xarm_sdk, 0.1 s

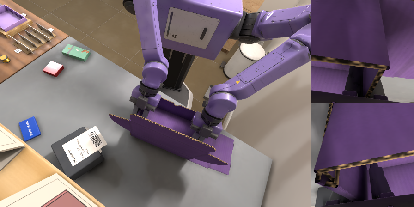R 517 -105 31, 53 -10 -84, 19 98 0, 26. L 551 122 22, 50 -8 -86, 17 98 1, 6. Base. Camera 748 -55 618, -47 -1 -88, -23 97 12
right.set_servo_cartesian([517.4, -105.5, 31.0, 179.8, 32.8, 169.1])
right.set_gripper_position(234)
left.set_servo_cartesian([551.4, 121.9, 22.4, 179.5, 30.1, 169.7])
left.set_gripper_position(58)
base.move(0.0, 0.0, 0.0)

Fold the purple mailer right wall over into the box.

right.set_servo_cartesian([526.6, -125.6, 39.1, 186.6, 33.0, 172.1])
left.set_servo_cartesian([551.5, 122.1, 16.3, 180.3, 30.0, 169.9])
left.set_gripper_position(3)
